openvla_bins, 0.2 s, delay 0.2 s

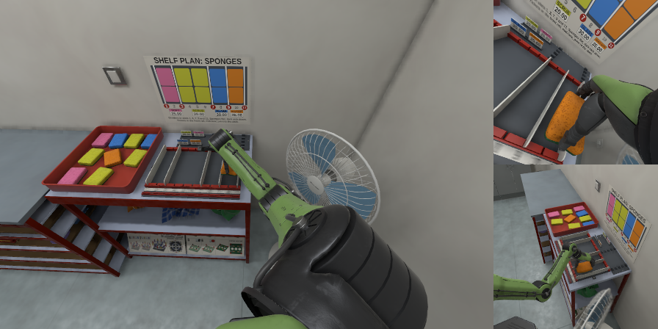R -77 -10 864, 7 72 69, 10 -69 72, 96, tips 16 -9 124, 21 103 125, 4 104 125, -13 99 121. Base. Head -49 46. Camera 716, 0 -70 -72

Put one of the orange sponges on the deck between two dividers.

128 139 139 127 126 129 250 128 128 128 128 128 128 128 128 128 128 128 128 128 128 128 128 128
